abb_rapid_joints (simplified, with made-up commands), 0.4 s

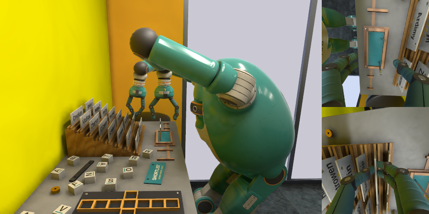R joints 104 81 -67 129 90 -86 -103, 439 -208 95, 16 -1 -99, -99 5 -16, 0, tips 0 -8 145, 12 8 147, -12 8 147. L joints 141 31 -88 118 -69 71 109, 294 -67 114, 0 1 -100, 100 -5 0, 82, tips 0 50 145, 12 -49 147, -12 -49 147. Torso joints 385. Base. Camera 367 946 414, -5 -97 -24, -100 6 -1
T_ROB_R: MoveAbsJ [103.9,80.6,-66.9,129.5,89.7,-86.0,-103.4], v10, fine, tool0;
T_ROB_R: g_MoveTo 0.0;
T_ROB_R: Set_thumb [0.0,-7.8,145.0];
T_ROB_R: Set_index [11.5,8.0,146.6];
T_ROB_R: Set_middle [-11.5,7.9,146.6];
T_ROB_L: MoveAbsJ [141.5,31.0,-88.3,117.8,-69.1,71.4,109.2], v10, fine, tool0;
T_ROB_L: g_MoveTo 82.4;
T_ROB_L: Set_thumb [0.0,50.2,145.2];
T_ROB_L: Set_index [11.5,-49.3,146.8];
T_ROB_L: Set_middle [-11.5,-49.3,146.8];
Set_torso [385.2];
Set_base [0.0,0.0,0.0];

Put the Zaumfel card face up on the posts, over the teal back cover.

T_ROB_R: MoveAbsJ [108.8,77.1,-63.0,119.2,107.1,-93.4,-107.1], v150, fine, tool0;
T_ROB_R: g_MoveTo 0.3;
T_ROB_R: Set_thumb [0.0,4.4,139.3];
T_ROB_R: Set_index [11.5,-1.8,141.7];
T_ROB_R: Set_middle [-11.5,-1.9,141.7];
T_ROB_L: MoveAbsJ [143.3,31.8,-86.9,117.5,-67.9,73.1,108.4], v50, fine, tool0;
T_ROB_L: g_MoveTo 83.8;
T_ROB_L: Set_thumb [0.0,51.1,145.2];
T_ROB_L: Set_index [11.5,-50.5,146.7];
T_ROB_L: Set_middle [-11.5,-50.5,146.7];
Set_base [-0.2,-0.2,0.0];
